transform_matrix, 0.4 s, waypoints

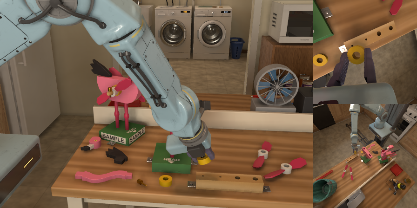R 643 168 106, 42 42 -81, 91 -21 36, 32. Base. Camera 596 -534 518, -11 92 -37, 99 11 -1
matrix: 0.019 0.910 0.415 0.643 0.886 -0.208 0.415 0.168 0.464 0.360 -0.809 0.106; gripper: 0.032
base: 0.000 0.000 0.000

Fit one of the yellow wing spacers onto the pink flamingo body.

matrix: -0.419 0.678 0.604 0.562 0.900 0.224 0.373 0.141 0.118 0.701 -0.704 0.157; gripper: 0.022
